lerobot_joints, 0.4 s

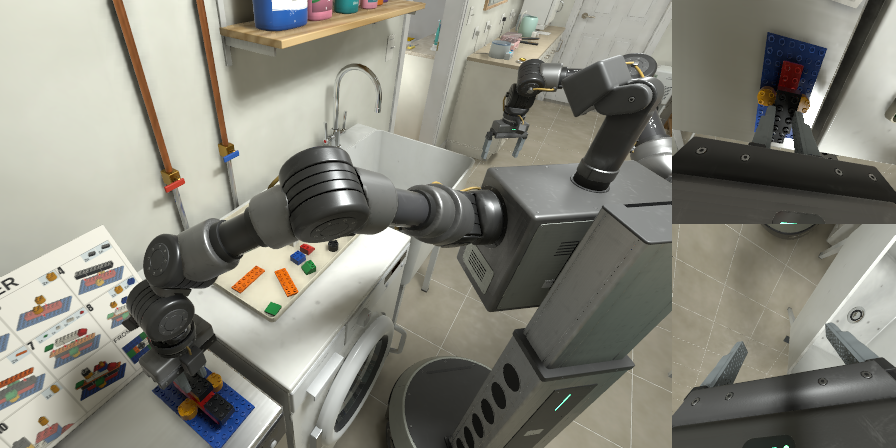R joints 120 16 -117 86 -75 30 156, 576 -173 142, 0 0 -100, 0 100 0, 110. L joints 38 135 -105 80 -38 42 -81, -101 791 88, 0 0 -100, 74 -68 0, 25. Torso joints 647. Base. Camera -460 598 733, 76 -14 -63, -15 -99 3
{"right_j1.pos": 120.0, "right_j2.pos": 16.3, "right_j3.pos": -117.0, "right_j4.pos": 85.6, "right_j5.pos": -74.6, "right_j6.pos": 30.0, "right_j7.pos": 156.5, "right_grip.pos": 100, "left_j1.pos": 38.0, "left_j2.pos": 134.9, "left_j3.pos": -104.7, "left_j4.pos": 80.4, "left_j5.pos": -37.7, "left_j6.pos": 41.7, "left_j7.pos": -81.3, "left_grip.pos": 22, "t1.pos": 647.2, "forward.pos": 0.0, "left.pos": 0.0, "turn_left.pos": 0.0}

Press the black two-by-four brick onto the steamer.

{"right_j1.pos": 120.0, "right_j2.pos": 16.3, "right_j3.pos": -117.0, "right_j4.pos": 85.6, "right_j5.pos": -74.6, "right_j6.pos": 30.0, "right_j7.pos": 156.5, "right_grip.pos": 100, "left_j1.pos": 38.8, "left_j2.pos": 134.6, "left_j3.pos": -105.3, "left_j4.pos": 80.9, "left_j5.pos": -37.4, "left_j6.pos": 40.7, "left_j7.pos": -81.0, "left_grip.pos": 0, "t1.pos": 647.2, "forward.pos": -0.1, "left.pos": -0.1, "turn_left.pos": 0.0}
